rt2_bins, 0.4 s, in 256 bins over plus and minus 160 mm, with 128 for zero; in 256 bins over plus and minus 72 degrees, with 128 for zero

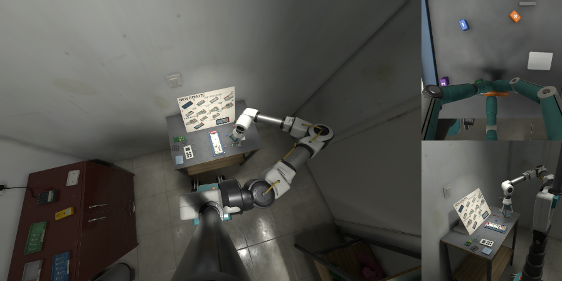R 402 -254 57, 0 0 -100, -41 -91 0, 5, tips 0 -4 200, 4 4 200, -15 8 199. Base. Camera 46 -18 1073, 36 -4 -93, -14 -99 -1

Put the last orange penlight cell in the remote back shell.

0 116 183 128 128 129 200 255 128 128 128 128 128 128 128 128 128 128 128 128
